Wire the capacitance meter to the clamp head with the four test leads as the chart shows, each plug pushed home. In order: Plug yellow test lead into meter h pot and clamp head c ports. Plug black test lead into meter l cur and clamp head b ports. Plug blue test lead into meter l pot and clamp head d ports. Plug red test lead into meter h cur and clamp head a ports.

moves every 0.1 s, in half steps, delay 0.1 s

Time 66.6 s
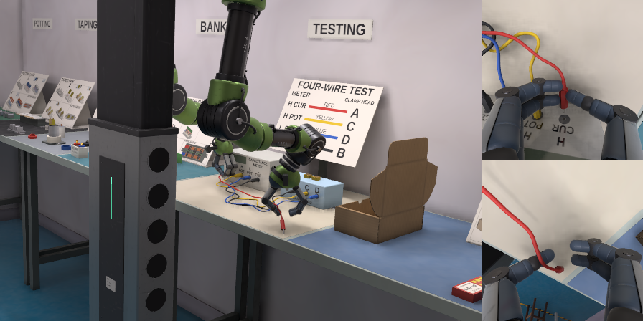C511 R541623672507600501599493492021t500480630i512518631m488518631e493546614 L493625798510599490440514579005t500513627i512491630m488491630e445546724

R487508455498550504500
R492512473500532503500
R495510486
R497506494500506500500
hold
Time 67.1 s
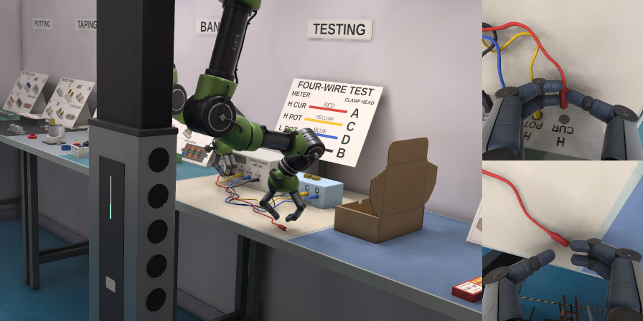C511 R539625665505600498593495464020t500481629i512518631m488518631e485544612 L493625798510599490440514579005t500513627i512491630m488491630e445546724

R497500497
hold
hold
hold
R500500500500486500500
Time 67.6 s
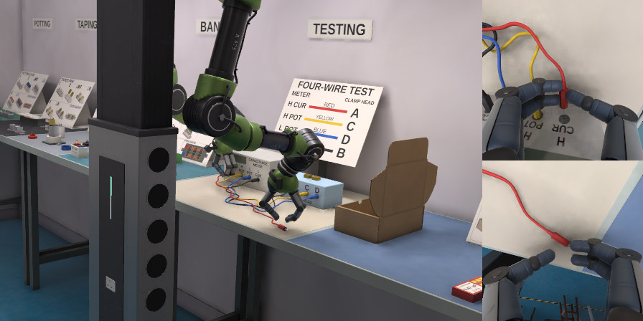C511 R538625665505600498593495464020t500481629i512518631m488518631e485544612 L493625798510599490440514579005t500513627i512491630m488491630e445546724

R500502503500472500500
R500504506500460500500
R500506506500456500500
R500506506500454500500
R498506504500452500500
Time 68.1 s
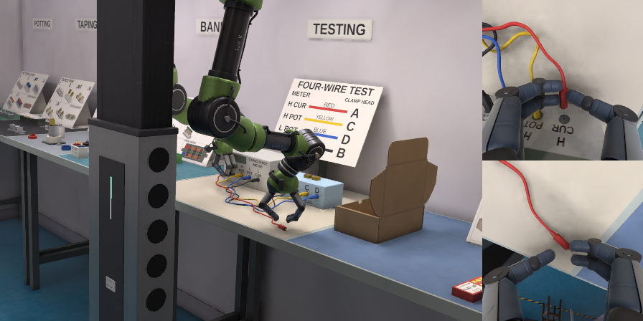C511 R539626666505600499599495485020t500481629i512518631m488518631e487544612 L493625798510599490440514579005t500513627i512491630m488491630e445546724

R497506505500452500500
R497506505500452500500
R497506505500452500500
R498504504500452500500
R500504506500452497500
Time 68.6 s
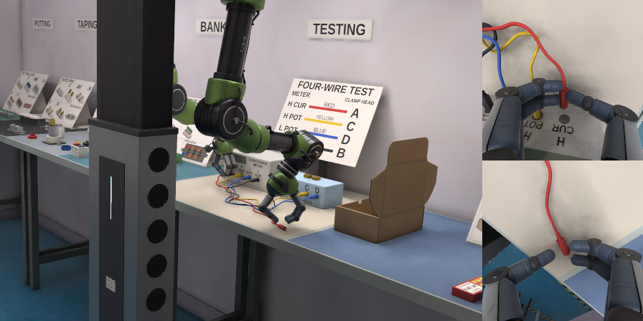C511 R538627667505600501598495519020t500481629i512518631m488518631e492545613 L493625798510599490440514579005t500513627i512491630m488491630e445546724

R498508504502454496500
R498520504501462499500
R497530503499474501500
R499532501497486503500
R500526500
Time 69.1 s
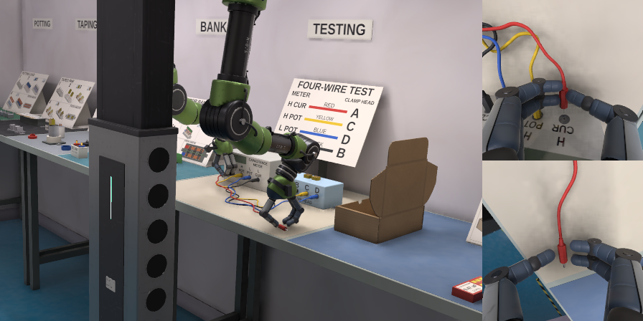C511 R538631668505600503589494545020t500481629i512518631m488518631e495546614 L493625798510599490440514579005t500513627i512491630m488491630e445546724

R500516500
hold
Rt500499502
R503508500501500499500
Rt500498503
Rt500498504
Rt500497504
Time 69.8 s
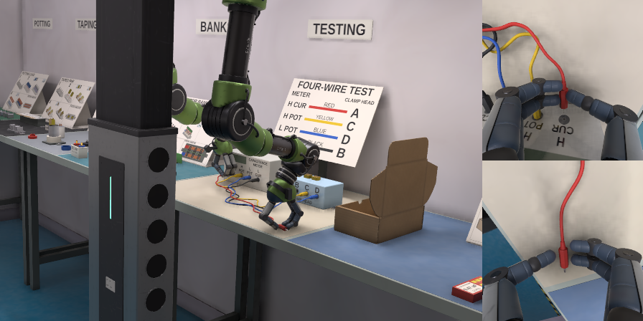C511 R538632668504600502588495547019t500482627i512518631m488518631e496547616 L493625798510599490440514579005t500513627i512491630m488491630e445546725

Rt500502503i500495500m500495500
Rt500503502
Ri500495500m500495500
Rt500503501i500495500m500495500
Rt500503501i500495500m500495500
Ri500495500m500495500
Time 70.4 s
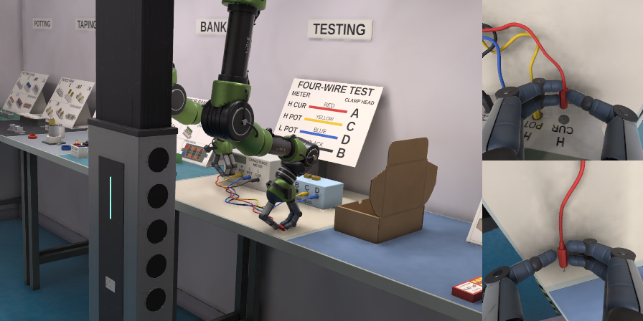C511 R537632668504600502588495547012t500484628i512513631m488513631e496547615 L493625798510599490440514579005t500513627i512491630m488491630e445546725

Ri500495500m500498500
Rt500501500i500498499m500499499
Rt500506497i500495496m500495497
Rt500511494i500492494m500492495
Rt500512494m500492495
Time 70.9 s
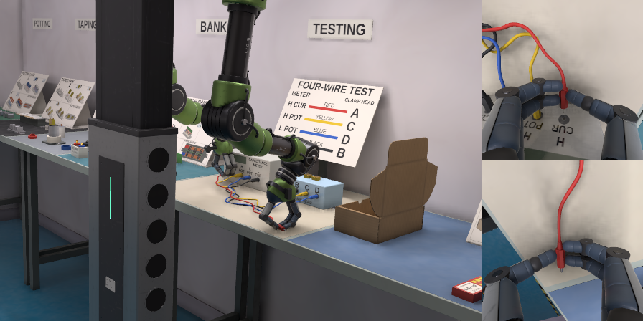C511 R538632668504600502588495547008t500484627i512509631m488509630e496547615 L493625798510599490440514579005t500513627i512491630m488491630e445546725

hold
hold
R501492499t500509496
R501478499
R499452499507502493500t500509496i500492496m500492496
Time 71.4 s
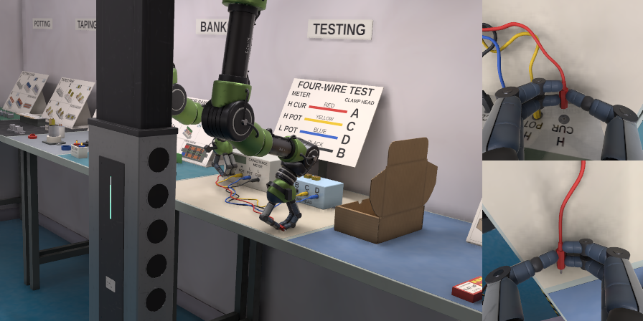C511 R538633668505600502588495547005t500486626i512508629m488509629e496547615 L493625798510599490440514579005t500513627i512491630m488491630e445546725

R497432503515500487500t500506498i500495497m500494497
R493432525517484483500m500495497
R491446553517462483500i500494497m500494497 L497498497
R490468579514442485500
R492486593511430488500
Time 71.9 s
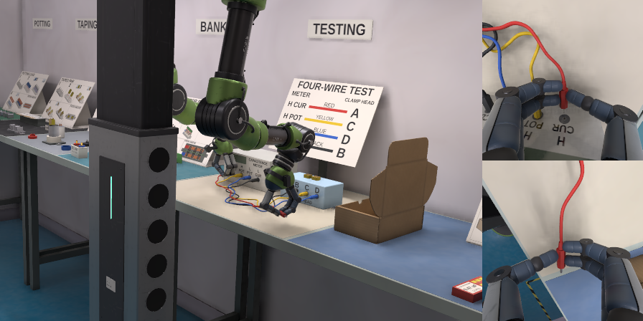C511 R538622672512599511584484553006t500486627i512508630m488509630e493545609 L493624798510599490440514579005t500513627i512491630m488491630e445546724

R492496599508426491500t500507497i500493496m500493496
R493500600505424493500
R492500599502424493500
R490498597500424494500i500494497m500494497
R489498599497424494500
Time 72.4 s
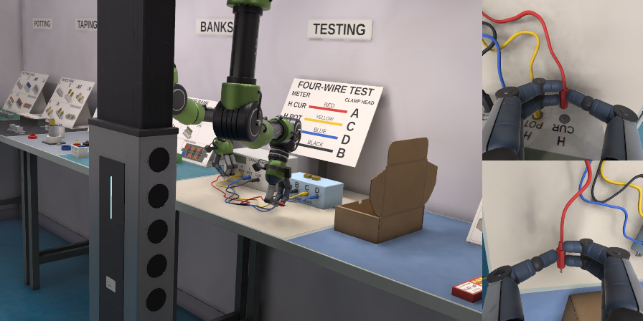C511 R536620692510597522546475586006t500486627i512508630m488509630e503547617 L494625798510599490440514579005t500513627i512492630m488491630e445546724

R489498599496424496500
R490500600490424498500
R491500602487424498500
R493498603486424499500
R491498602487424498500
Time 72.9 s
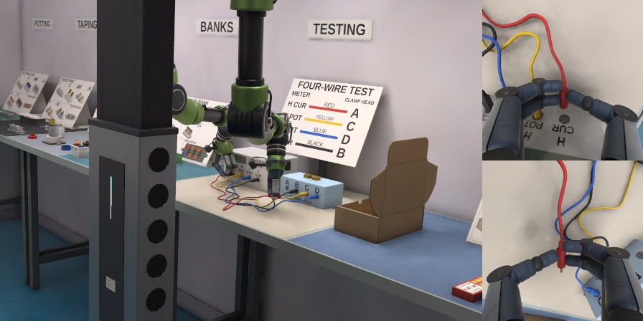C511 R534620713500598521494479598006t500486627i512509630m488509630e510548636 L493625798510599490440514579005t500513627i512492630m488491630e445546724

R491498602492424497500
R491500602495426497500i500493496m500493496
R503508602497430497500t500508496i500492495m500492495
R516516601499440499500t500510495i500491495m500491495
R529520584500458497500i500491494m500490494
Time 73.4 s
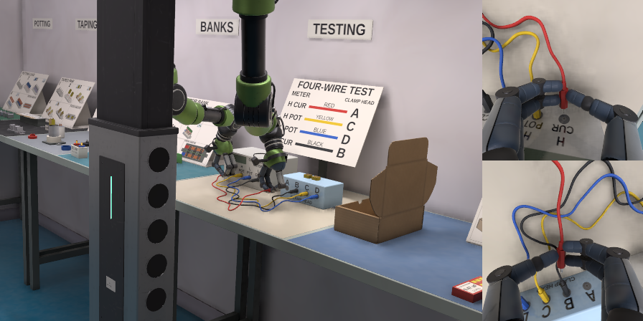C511 R533621735493599512444486582006t500486627i512509630m488509630e513543659 L493625798510599490440514579005t500513627i512492630m488491630e445546724

R538518563501478499500i500490494
R532510536
R522504518
hold
Rt500507497i500493496m500493496
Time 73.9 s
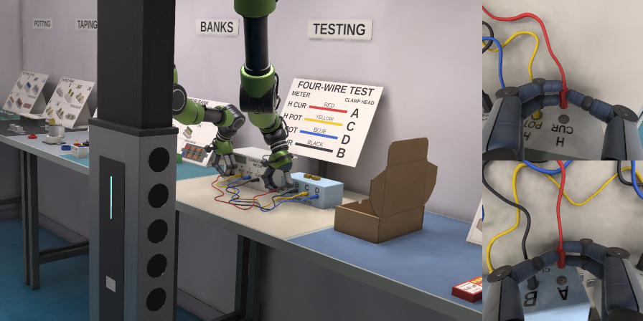C511 R539624747491599511430486570005t500487627i512508630m488509630e516536674 L493625798510599490440514579005t500513627i512492630m488491630e445546724

Rt500506497
hold
Rt500507497
hold
R503498500 L503498500500500503500
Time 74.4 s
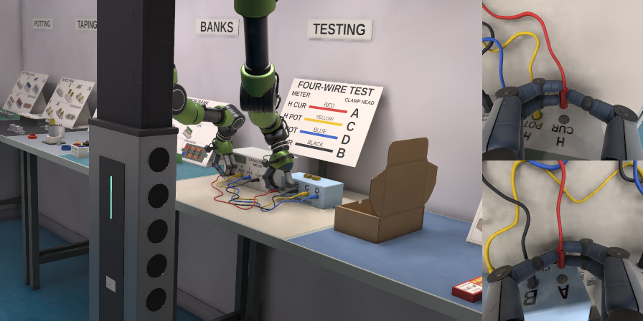C511 R539625748492599511430486570005t500486628i512508630m488509630e517535675 L493625798510599490440514579005t500513627i512492630m488491630e445546724

R507496502 L504496504498498504500
R511496506 L507494507497498505500
R511496506 L508496509
R511498506 L509498508
R511498506 L511498506
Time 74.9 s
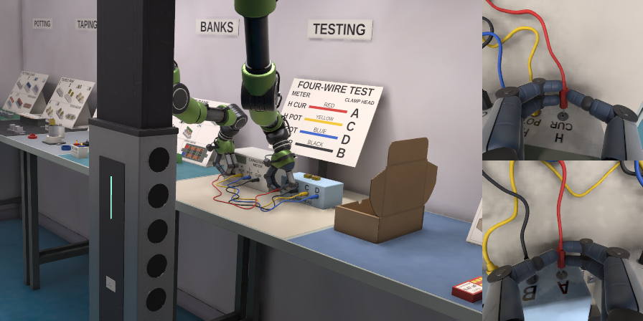C511 R541624749492599511430486570006t500486628i512508630m488509630e517534676 L494624799508599488439514578005t500513627i512492630m488491630e447545727

R509498508 L512496508
R511498509 L512498508
R511498506t500508496i500492496m500492496 L511498509
Rt500510494i500491495m500491495
Rt500511493i500490494m500490494 L507498505
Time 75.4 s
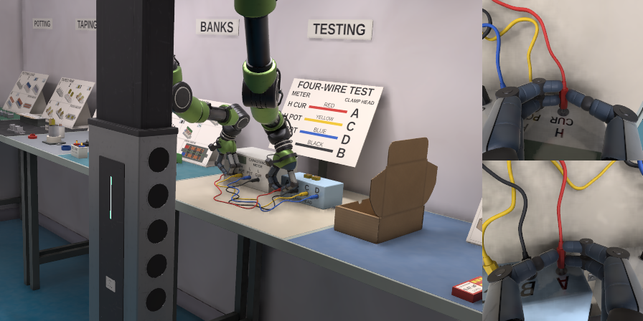C511 R542624750492599511430486570005t500486628i512508631m488509630e518532679 L496624801508599488439514578005t500513627i512492630m488490630e449544729

hold
Rt500510494
hold
R504498502
R508498506 L507498505
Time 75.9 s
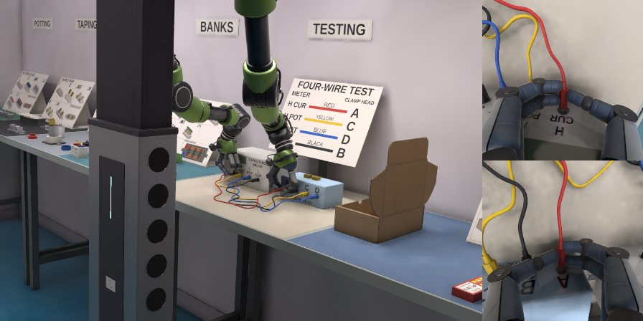C511 R543624751492599511430486570005t500487627i512508631m488509630e519532679 L497624801508599488439514578005t500513627i512492630m488490630e450544730

R514498509 L511498509
R518498514 L516498512
R520498517 L519498515
R522498518 L522498518
R523498520 L522498518
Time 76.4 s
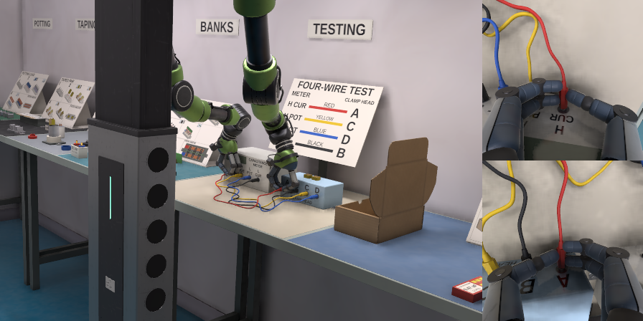C511 R543624751492599510430487570005t500487627i512509631m488509630e520530682 L497624802507599488439514578005t500513627i512491630m488490630e451544731

R523498520
R520498517
R511498509 L509500508
R504498504 L505500503
R501500501 L500500500
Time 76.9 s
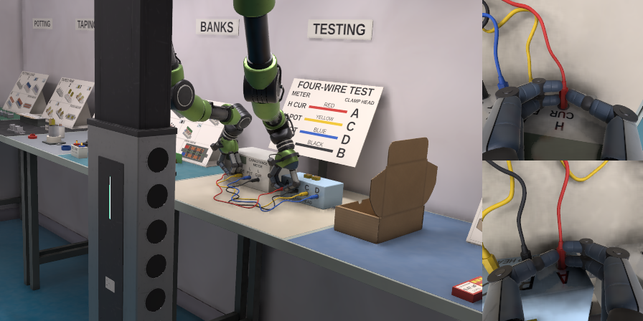C511 R544624752492599511430487570005t500487627i512508630m488509630e520529683 L498624803508599488439514578005t500513627i512491630m488490630e452543732

R497500497 L497500497
L499500496
L499500496
hold
hold
R502500496t500508496i500493496m500492496 L500500500m500510495
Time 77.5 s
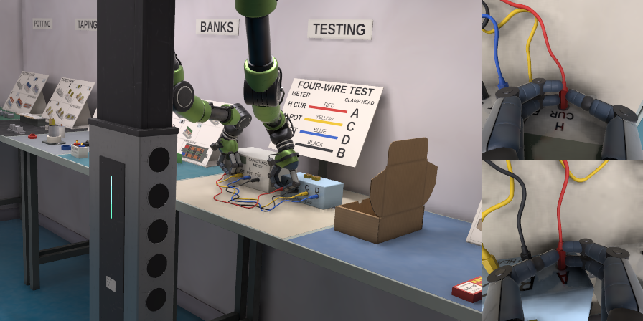C511 R544624752492599511430486570005t500487627i512508630m488509630e519531681 L498624802508599488439514578005t500513627i512492630m488490630e451544731

Rt500503499i500497499m500497499 L499500501t500494497i500505496m500506496
R503494495t500499500i500501500m500501500 L499494501t500501501i500497499m500498499
R502484496500500500500t500498500i500502500m500502500 L497484500t500506503i500491500m500492500
R495466491t500497499i500503499m500503499 L492464494t500507503i500491500m500492500
R484446482t500496499i500504499m500503499 L483446483i500492501m500493500
R458430459503498500500t500496501i500508500m500506500 L458430459t500502501i500497501m500497501
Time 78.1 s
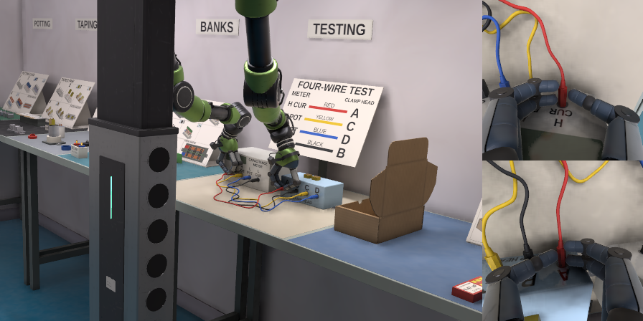C511 R544622751492599511430486570009t500485627i512510631m488511630e519533679 L497622803508599488439514578016t500517629i512485630m488484630e450544730

R433420434506496500500t500498502 L436418437m500499500
R413416417507496499500 L415416420
R409418413510496499500m500502500 L411418416m500501500
R425436428t500500501 L426434429
R449456449504496502500 L448454450
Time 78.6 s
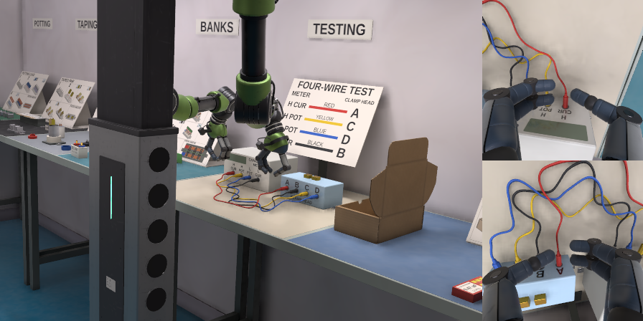C511 R532607740492599515429484568019t500481629i512518631m488517630e512543658 L485607791508599489439514578021t500519630i512482631m488482631e438548715

R473478473 L472476474
hold
R496496496500500500500
hold
hold
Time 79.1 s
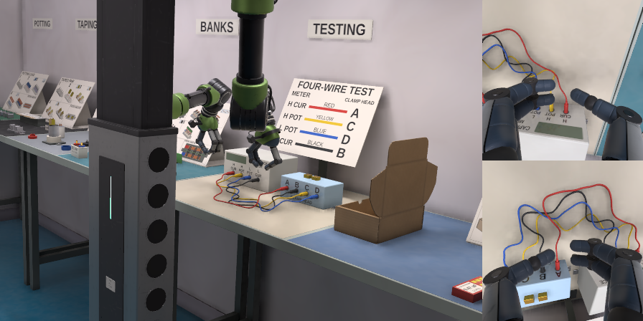C511 R525601734492598517428482567020t500481629i512518631m488518630e510545650 L478601785508599488439514578021t500519630i512482631m488482631e433548709

hold
L499498496
hold
R499500499 L500500497
L500498497
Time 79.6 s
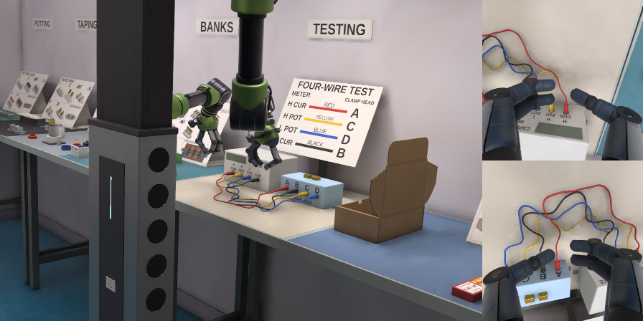C511 R525601734492598517428483567020t500481629i512518631m488518630e510546650 L478601785508599488439514578020t500519630i512482631m488482631e433548709

L499498496
hold
R499498496
hold
hold
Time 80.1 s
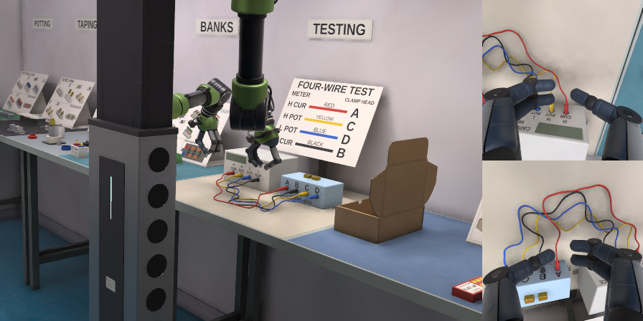C511 R525601734492598517428483567020t500481629i512518631m488518630e510546650 L478601785508599488439514578020t500519630i512482631m488482631e433548709

hold
hold
hold
hold
hold
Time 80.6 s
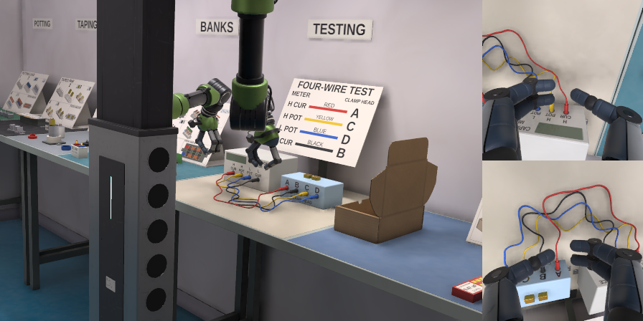C511 R525601734492598517428483567020t500481629i512518631m488518630e510546650 L478601785508599488439514578020t500519630i512482631m488482631e433548709

hold
hold
hold
hold
hold
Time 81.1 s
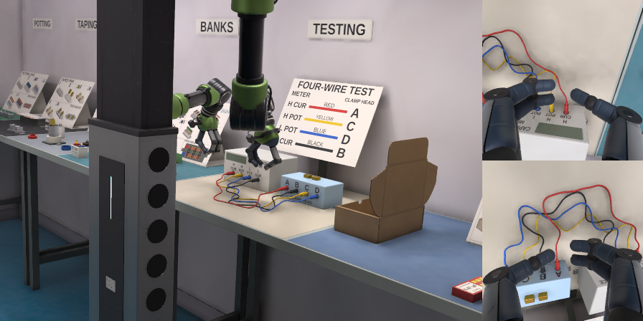C511 R525601734492598517428483567020t500481629i512518631m488518630e510546650 L478601785508599488439514578020t500519630i512482631m488482631e433548709

done
